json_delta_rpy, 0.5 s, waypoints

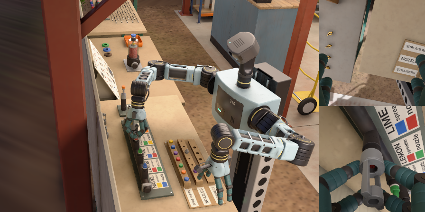R 533 -118 1013, 20 26 -94, -74 67 3, 20, tips 19 -18 129, 19 18 130, -19 4 125, -19 -5 125. L 462 401 1126, 0 0 -100, 0 -100 0, 112, tips 19 66 131, 19 -66 131, -19 -66 131, -19 66 131. Base. Camera 1113 1166 2076, -40 -74 -54, -89 45 5

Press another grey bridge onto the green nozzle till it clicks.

{"right": {"position": {"x": 0.6, "y": 2.5, "z": -32.6}, "rotation": {"roll": -0.1, "pitch": 0.1, "yaw": 0.1}, "grip": 0.00, "thumb": {"thumb_x": -0.6, "thumb_y": 37.7, "thumb_z": -24.4}, "index": {"index_x": 0.0, "index_y": -51.9, "index_z": -43.9}, "middle": {"middle_x": 0.0, "middle_y": -39.0, "middle_z": -40.0}, "ring": {"ring_x": 0.0, "ring_y": 39.0, "ring_z": -40.0}}, "left": {"position": {"x": 1.1, "y": 2.6, "z": -1.5}, "rotation": {"roll": -0.1, "pitch": 0.1, "yaw": 0.0}}, "base": {"forward": 0.3, "left": 0.4, "turn_left": 0.2}}
